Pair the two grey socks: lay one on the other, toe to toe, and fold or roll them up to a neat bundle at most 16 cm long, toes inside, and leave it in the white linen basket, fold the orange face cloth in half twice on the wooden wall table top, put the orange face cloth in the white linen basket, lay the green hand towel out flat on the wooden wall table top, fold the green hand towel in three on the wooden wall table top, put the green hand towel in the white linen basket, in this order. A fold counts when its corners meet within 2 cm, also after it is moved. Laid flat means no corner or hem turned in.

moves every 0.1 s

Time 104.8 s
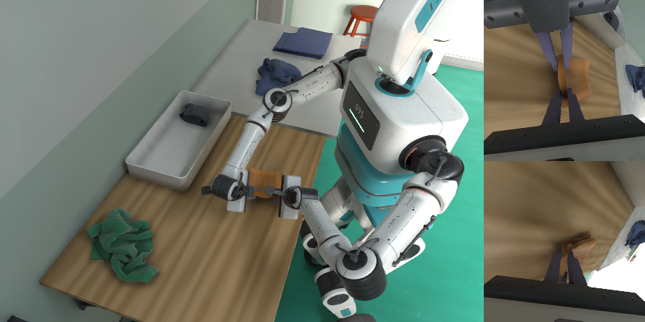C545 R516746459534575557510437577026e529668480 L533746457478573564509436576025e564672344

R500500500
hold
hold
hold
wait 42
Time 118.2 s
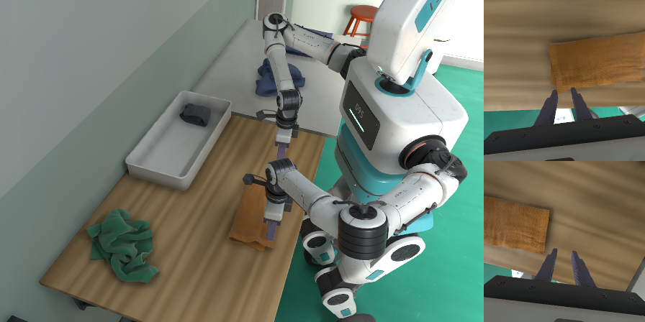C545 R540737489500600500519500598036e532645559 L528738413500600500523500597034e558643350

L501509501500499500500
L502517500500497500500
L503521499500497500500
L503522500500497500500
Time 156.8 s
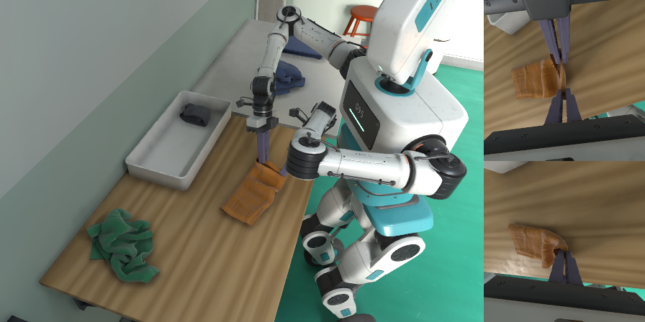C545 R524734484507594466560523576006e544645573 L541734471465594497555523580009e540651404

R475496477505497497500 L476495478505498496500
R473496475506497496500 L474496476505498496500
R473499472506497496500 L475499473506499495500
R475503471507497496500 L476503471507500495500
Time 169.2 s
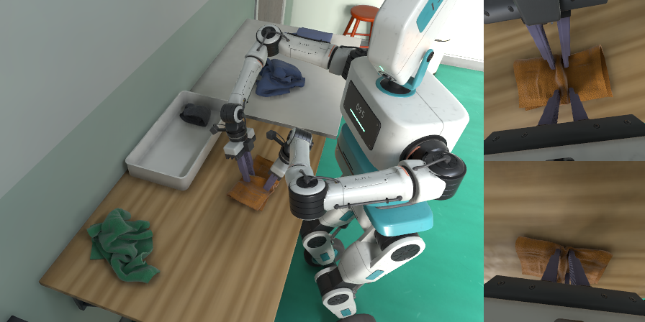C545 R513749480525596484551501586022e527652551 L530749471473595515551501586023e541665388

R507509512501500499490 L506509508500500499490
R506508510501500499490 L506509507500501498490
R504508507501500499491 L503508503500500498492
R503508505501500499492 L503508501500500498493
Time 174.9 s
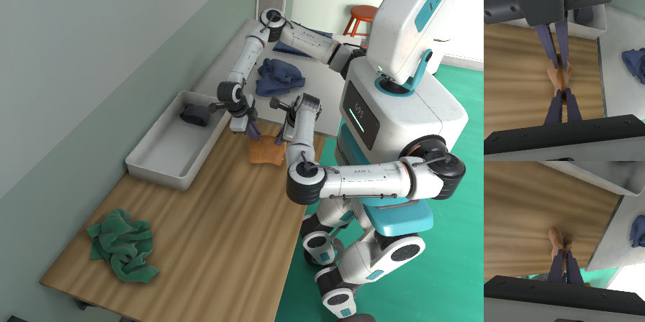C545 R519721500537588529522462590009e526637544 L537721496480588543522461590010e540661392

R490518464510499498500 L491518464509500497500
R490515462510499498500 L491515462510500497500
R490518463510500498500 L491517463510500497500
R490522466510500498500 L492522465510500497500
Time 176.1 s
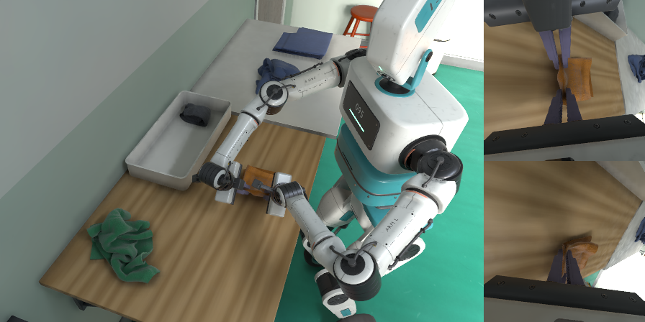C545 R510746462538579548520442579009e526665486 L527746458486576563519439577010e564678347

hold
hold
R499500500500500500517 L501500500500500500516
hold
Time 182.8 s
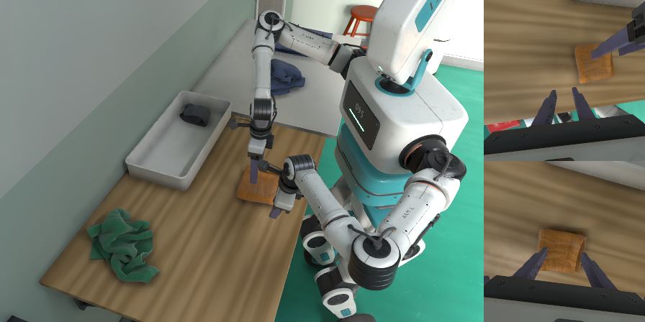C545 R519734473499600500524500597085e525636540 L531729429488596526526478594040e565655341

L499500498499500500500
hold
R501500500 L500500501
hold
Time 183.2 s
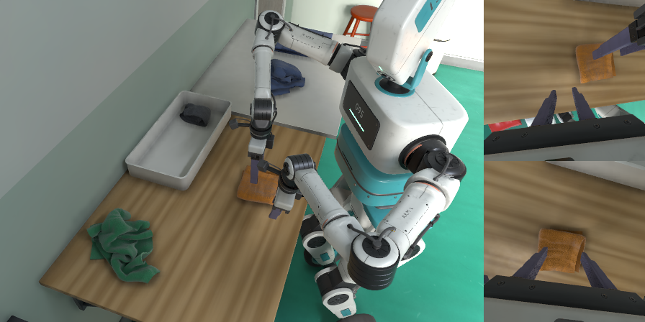C545 R519734472500600500524500597085e525636541 L530729429488596525526479594040e564655342

hold
R501500500
hold
hold
R501500500500500500484 L499500499
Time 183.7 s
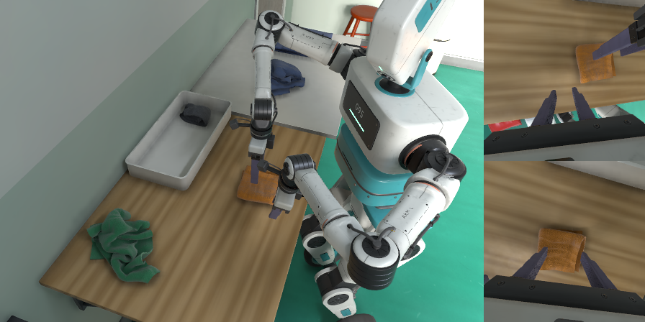C545 R519734472500600500524500597085e525636540 L530729429488596525526479594040e564655342

R508504504498500500500 L496499491496501498500
R517508509497499501460 L491497481492502497500
R525513514496499501460 L485496472488504496500
R530515516495499501465e509505523 L482496466485505494500
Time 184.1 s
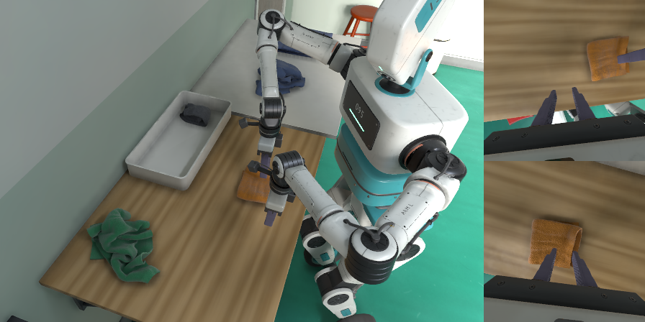C545 R527738477499600495523505597031e527637546 L526728419494599512529490595040e563652343

R528514515496500501500 L484495469487504494500
R521510511497500501500 L489496477490503496500
R512505505 L494498487494502498500
hold
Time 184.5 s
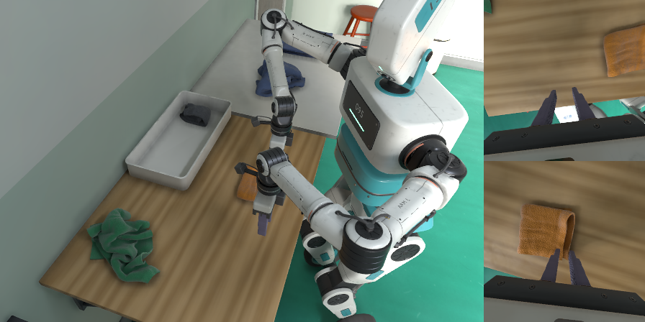C545 R535742481498600491523509597023e530640553 L522726411500600500533500594040e560649346

hold
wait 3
R499500500
hold
R499500500
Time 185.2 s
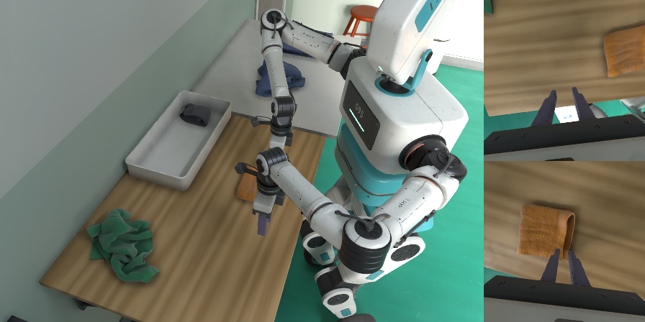C545 R535742481498600492523509597023e529640553 L522726411500600500533500594040e560649347

hold
hold
R500507499500499500500
R500515498500498500500e496515499
R499517498500498500500e496520500
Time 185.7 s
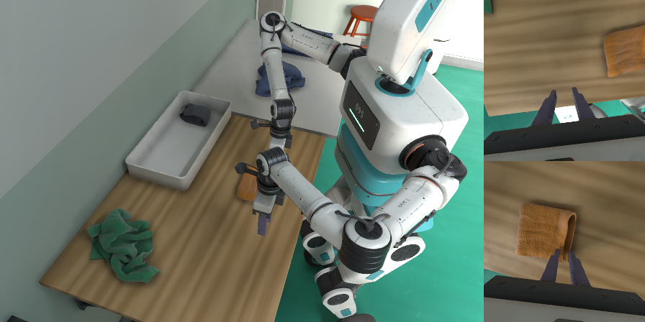C545 R535745481498600492521509597023e528643552 L522726411500600500533500594040e560649347

R499515498500499500495e496516498
R500510500
R501504502500499500490
R501504503 L500501500
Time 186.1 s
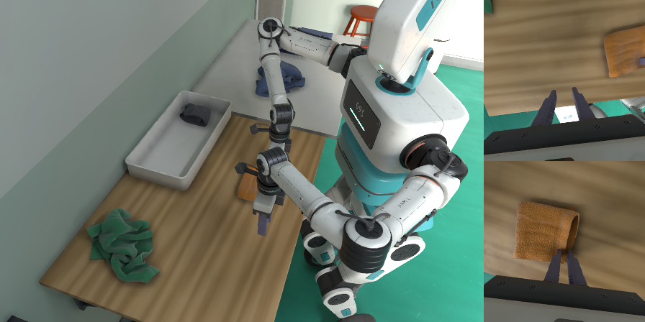C545 R534749480498600491520509598014e528646552 L522726410500600500533500594040e560649347

R501505505500500500497
R501504505
R501502505
R501493504
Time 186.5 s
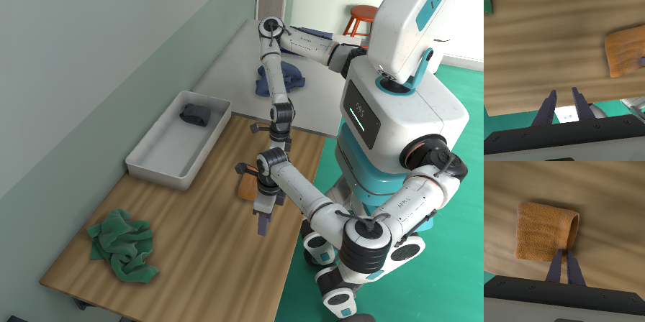C545 R534748481497599490519511598012e529647554 L522727410500600500533500594040e560649347

R501482502502500499509 L498500499
R498475498502501499500 L492498491
R494475496502501499529 L485497480
R490483493502500499500 L476496469
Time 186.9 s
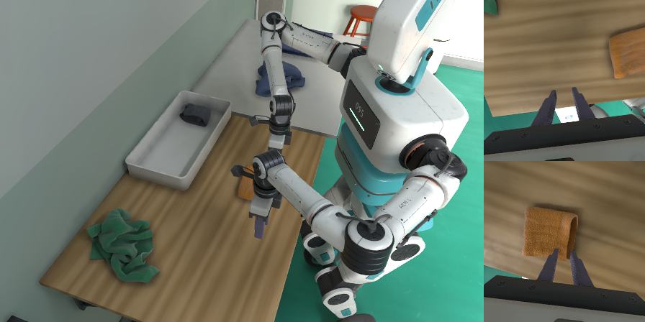C545 R533739481498600492520508598040e530641554 L518726406500600500533500594040e561649345

R487492491503500499518 L470496462
R486496491503501500500e493493482 L467495459
R486497491503501500517 L467495459
R486497491503501499500 L468494459
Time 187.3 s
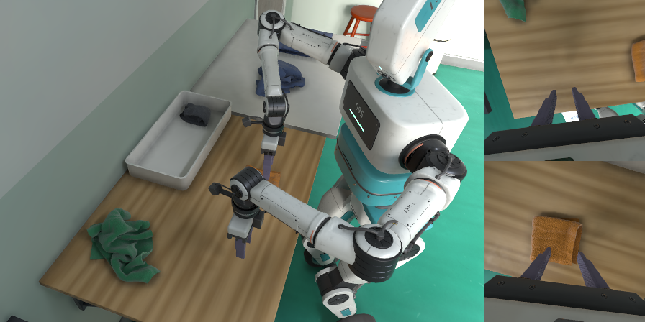C545 R528737477499600497521503598076e527639547 L505724388500600501533499594040e564650342

R487497491502501499510 L469495461
R490498493502501500500 L476496470
R493499496 L483497480
R495499497 L488498486e497515502
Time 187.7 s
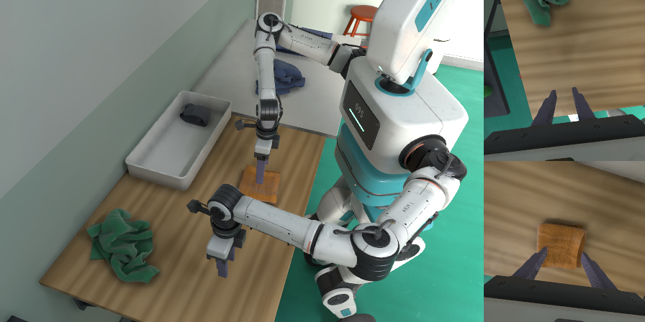C545 R523735473500600500523500597086e525638543 L494722375500600501533499594040e562650344

R498500498500500500500 L494499493e499518500
hold
hold
R500500501
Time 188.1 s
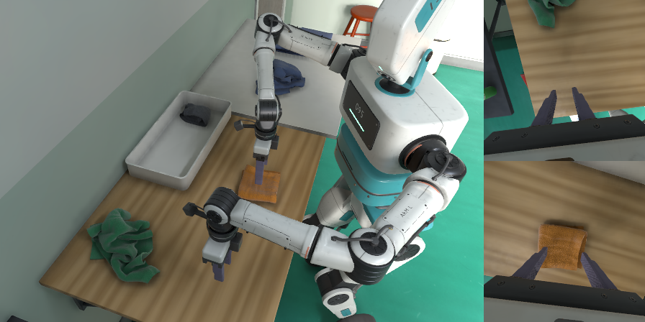C545 R522735473500600500523500597086e525638542 L493721373500600500533500594040e562655344

hold
R500500500500500500503
R499505492500499500500
R498511484500499500506
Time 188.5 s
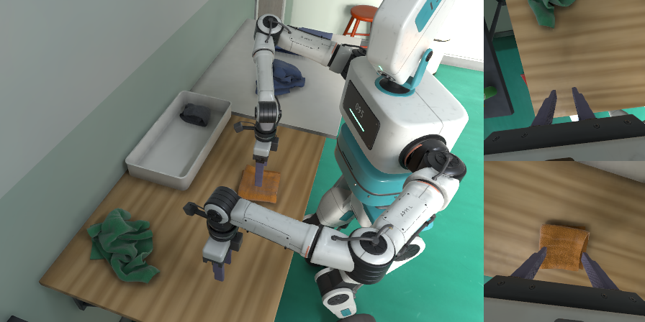C545 R522737471500600500522500598092e524639541 L493721373500600500533500594040e562655344

R497519482500499500500
R497525484500499500500
R498526491
R499523497500500500489
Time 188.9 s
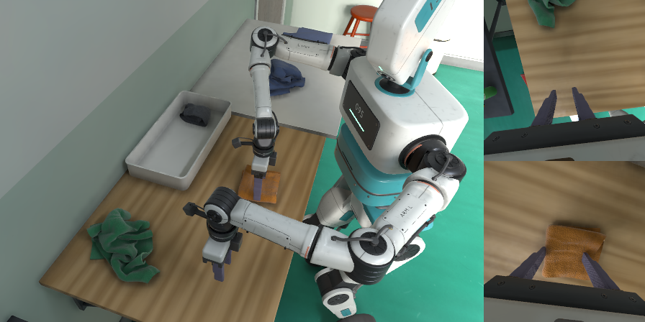C545 R521747465500600501521499598092e521645532 L493722373500600500533500594040e562655344

R500514501
R501506504499500501490
R502505506e502498506
R501505504498500500490
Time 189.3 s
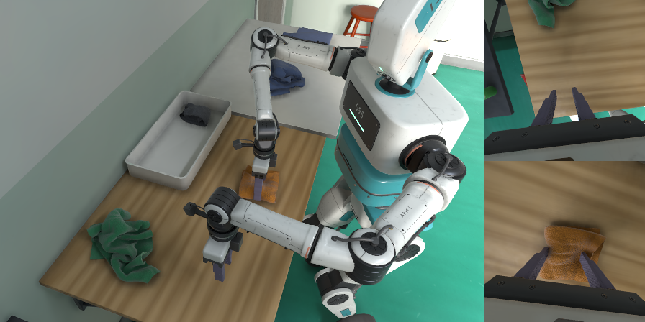C545 R522749466500600501521499598082e521646532 L493722373500600500533500594040e562655344

R502505506499500500490
R502505508499500500490
R502505509
R502505509
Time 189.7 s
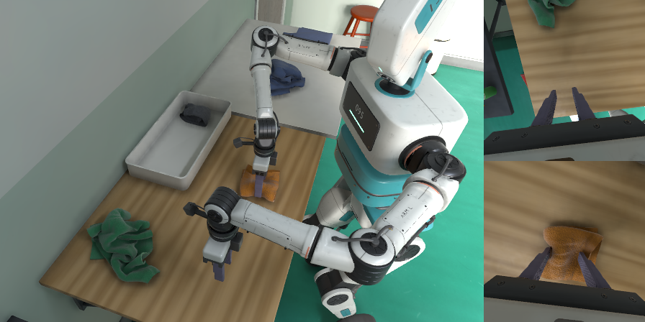C545 R522749469500600501521499598071e521645534 L493721373500600500533500594040e562655344

R502505506499500500490
R502505508499500500490
R502505509498500500490
R503505513499500499490
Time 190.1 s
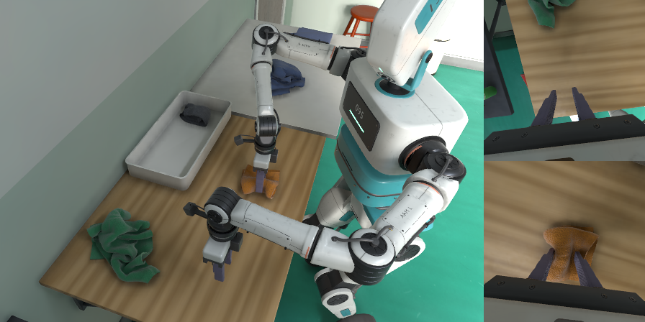C545 R523749472500600501521499598050e522645537 L493721373500600500533500594040e562655344

R503505511499500499490
R502505507499500500490
R501505503500500500490
R501505502500500500490
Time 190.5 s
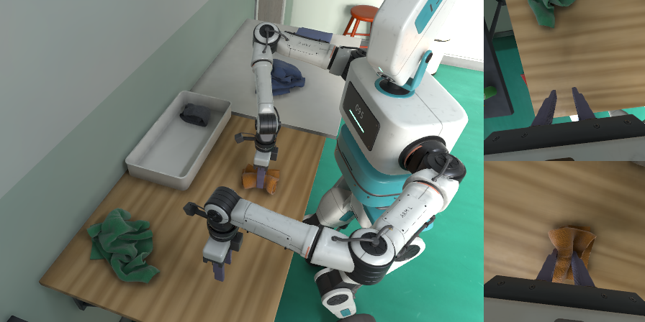C545 R523749474500600501521499598033e523645539 L493721373500600500533500594040e562655344

R501505500499500500490
R501505500499500500490
R500505500499500500490
R501496502499500499490
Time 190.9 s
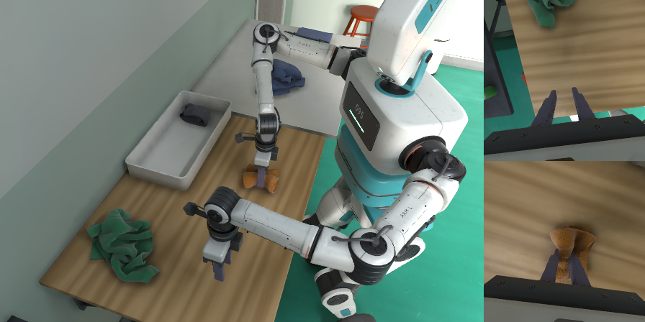C545 R523748474500600501521499598023e523645539 L493721373500600500533500594040e562655344

R501484505499500499490
R499471510499500500490 L500500500
R496459513499500500490e513477522
R487456517500500500490e515477523
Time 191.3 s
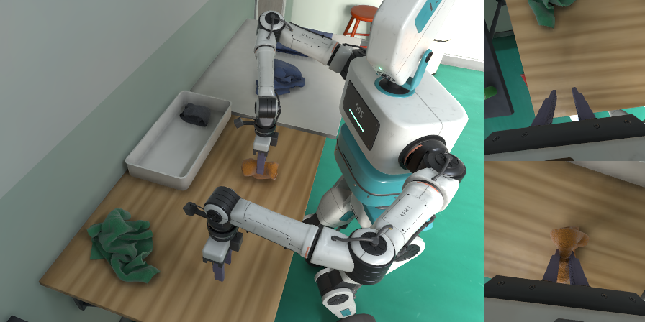C545 R522734479500600500521500598020e527638546 L493721373500600500533500594040e562655344

R477459520500500500490e516483523
R470464524e516489522
R467467526501500500500
R464473529502500500500
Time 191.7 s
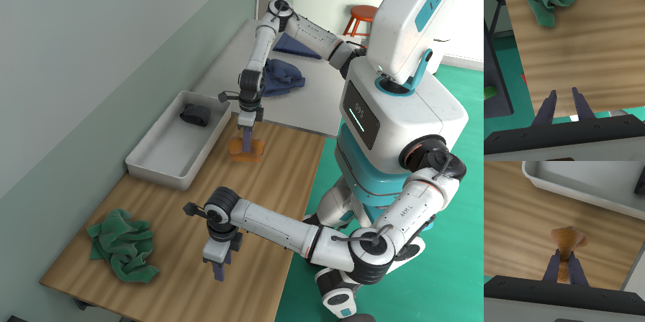C545 R508718489500600500521500598020e533633556 L493722373500600500533500594040e562655344

R462479533503501500500
R461487535503502500500
R461493536504502500500
R460497538505502500500
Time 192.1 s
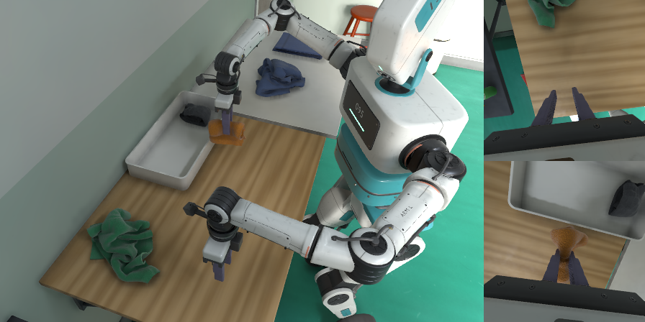C545 R490713505501600505523495597020e535633560 L493721373500600500533500594040e562655344

R460499538505503500500
R460501538505503500500e494502492
R460501538505502500500e492503489
R460500538505502501500e490503486
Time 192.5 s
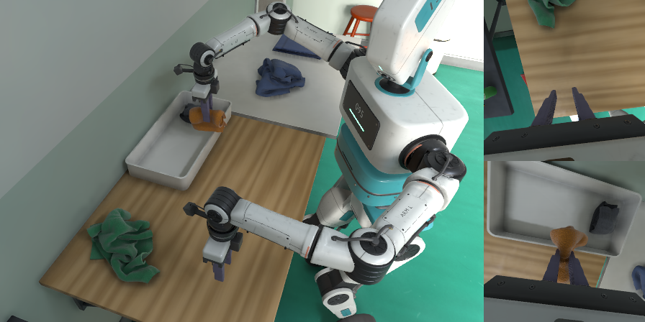C545 R472713521503599511527489596019e533635557 L493722373500600500533500594040e562655344

R460500538505502501500
R460501538506502501500
R460501538506503501500
R465500532505502502500
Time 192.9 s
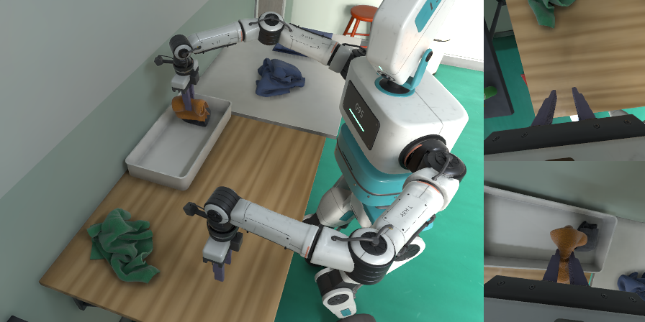C545 R455713538503598517531483594019e526639547 L493722373500600500533500594040e562655344

R473500524505501504500
R484500515504500505500
R493500505502500503500
R498500501
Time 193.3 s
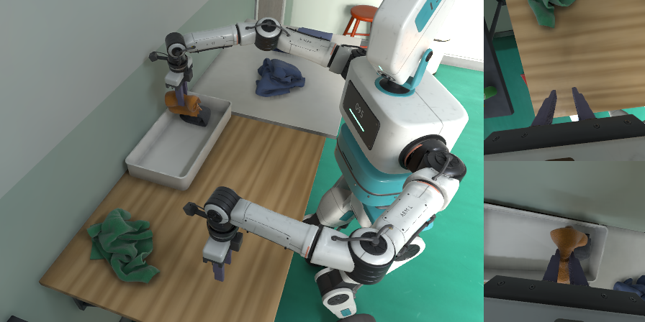C545 R449713543499598521532481593019e524642542 L493721373500600500533500594040e562655344

hold
hold
hold
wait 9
R500501500
